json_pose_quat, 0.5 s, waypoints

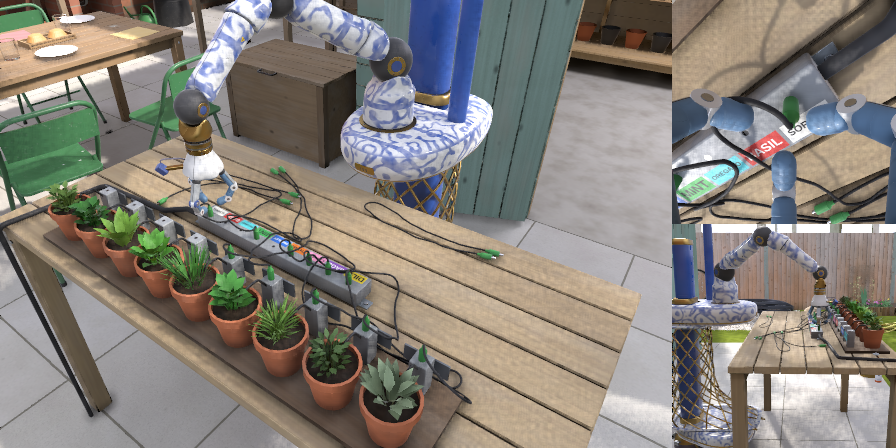R 568 -179 69, 1 1 -100, -92 -39 -1, 37, tips 0 -30 133, 21 13 133, -21 12 133. Base. Camera 1184 676 736, -64 -49 -58, -60 80 -1
{"arm": {"position": [0.568, -0.179, 0.069], "rotation": [0.004, -0.833, 0.553, -0.001], "gripper": 0.037, "thumb": [0.000, -0.030, 0.133], "index": [0.021, 0.013, 0.133], "middle": [-0.021, 0.012, 0.133]}, "base": [0.000, 0.000, 0.000]}

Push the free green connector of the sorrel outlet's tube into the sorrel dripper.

{"arm": {"position": [0.544, -0.192, 0.102], "rotation": [0.004, -0.757, 0.653, -0.003], "gripper": 0.033, "thumb": [0.000, -0.024, 0.133], "middle": [-0.021, 0.013, 0.133]}}
